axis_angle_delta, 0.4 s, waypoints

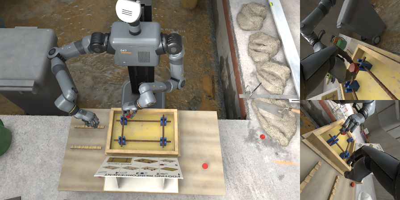R 499 -258 337, 37 10 -92, 6 99 13, 25, tips 16 26 124, 25 67 124, 6 67 124, -13 40 67. L 423 -51 310, 37 -18 -91, 27 96 -8, 16, tips 17 -23 123, 25 -67 125, 6 -45 63, -14 -43 56. Base. Camera 966 121 1609, -45 -2 -89, -3 100 -1

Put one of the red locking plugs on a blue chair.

right position: 0.0 0.1 0.0; gripper: 2.5; thumb: 0.0 -0.1 0.0; index: 0.0 0.0 0.0; ring: 0.0 0.0 0.0
left position: 0.0 -3.5 -0.9; rotation: -0.16 0.07 -0.98 3.8; gripper: 0.1; thumb: 0.4 -2.0 -0.6; index: -0.2 2.0 -0.7; middle: 0.0 0.0 0.0; ring: 0.0 0.0 0.0
base: 0.0 0.0 0.0
